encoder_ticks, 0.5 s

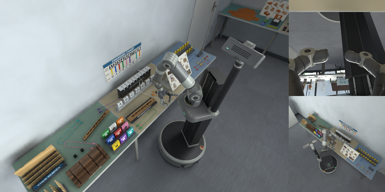R joints 20 34 -28 135 4 60 65, 213 -147 99, -37 43 -83, -83 -56 8, 29, tips 0 -27 157, 30 123 159, 0 25 160, -30 125 157. Torso joints 798. Base. Camera 705 797 1442, -16 -63 -76, -97 25 0
2273,2434,1728,3583,2093,2735,2786,29,0,-27,157,30,123,159,0,25,160,-30,125,157,798,0,0,2048

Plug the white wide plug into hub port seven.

2420,2564,1702,3441,2154,2744,2740,29,0,-27,157,30,125,158,0,25,160,-30,125,157,798,0,0,2048
